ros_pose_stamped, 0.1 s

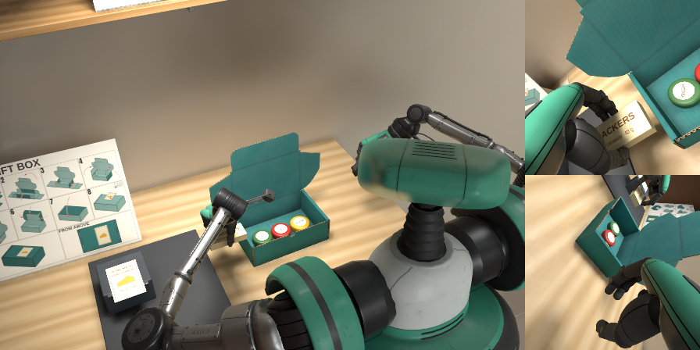R 530 -275 1004, 34 0 -94, 0 100 0, 36, tips 15 21 125, 23 72 125, 6 73 125, -10 40 66, -22 39 60. L 515 172 975, 1 1 -100, -100 5 -1, 40, tips 15 -19 124, 23 -73 125, 6 -73 125, -10 -42 56, -22 -41 51. Base. Camera -410 470 1912, 72 -32 -61, -43 -90 -4
right_pose: {position: {x: 0.5297, y: -0.2755, z: 1.0039}, orientation: {x: -0.001, y: 0.985, z: 0.001, w: 0.174}}
right_gripper: {position: 0.0363}
right_thumb: {thumb_x: 0.0151, thumb_y: 0.0213, thumb_z: 0.1246}
right_index: {index_x: 0.0233, index_y: 0.0723, index_z: 0.1252}
right_middle: {middle_x: 0.0063, middle_y: 0.0728, middle_z: 0.1254}
right_ring: {ring_x: -0.0101, ring_y: 0.0403, ring_z: 0.0658}
right_little: {little_x: -0.0217, little_y: 0.0390, little_z: 0.0599}
left_pose: {position: {x: 0.5150, y: 0.1721, z: 0.9746}, orientation: {x: -0.691, y: 0.723, z: 0.000, w: 0.010}}
left_gripper: {position: 0.0397}
left_thumb: {thumb_x: 0.0152, thumb_y: -0.0186, thumb_z: 0.1242}
left_index: {index_x: 0.0233, index_y: -0.0734, index_z: 0.1251}
left_middle: {middle_x: 0.0061, middle_y: -0.0733, middle_z: 0.1252}
left_ring: {ring_x: -0.0096, ring_y: -0.0422, ring_z: 0.0562}
left_little: {little_x: -0.0218, little_y: -0.0414, little_z: 0.0510}
base: {forward: 0.0000, left: 0.0000, turn_left: 0.000}

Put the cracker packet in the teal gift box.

right_pose: {position: {x: 0.5295, y: -0.2756, z: 1.0038}, orientation: {x: -0.001, y: 0.985, z: 0.001, w: 0.174}}
right_gripper: {position: 0.0367}
right_thumb: {thumb_x: 0.0152, thumb_y: 0.0210, thumb_z: 0.1247}
right_index: {index_x: 0.0233, index_y: 0.0724, index_z: 0.1251}
right_middle: {middle_x: 0.0062, middle_y: 0.0730, middle_z: 0.1255}
right_ring: {ring_x: -0.0102, ring_y: 0.0406, ring_z: 0.0657}
right_little: {little_x: -0.0215, little_y: 0.0390, little_z: 0.0600}
left_pose: {position: {x: 0.5263, y: 0.1269, z: 0.9750}, orientation: {x: -0.663, y: 0.748, z: -0.004, w: 0.006}}
left_gripper: {position: 0.0247}
left_thumb: {thumb_x: 0.0162, thumb_y: -0.0339, thumb_z: 0.1213}
left_index: {index_x: 0.0225, index_y: -0.0646, index_z: 0.1234}
left_middle: {middle_x: 0.0059, middle_y: -0.0652, middle_z: 0.1232}
left_ring: {ring_x: -0.0097, ring_y: -0.0423, ring_z: 0.0561}
left_little: {little_x: -0.0213, little_y: -0.0410, little_z: 0.0512}
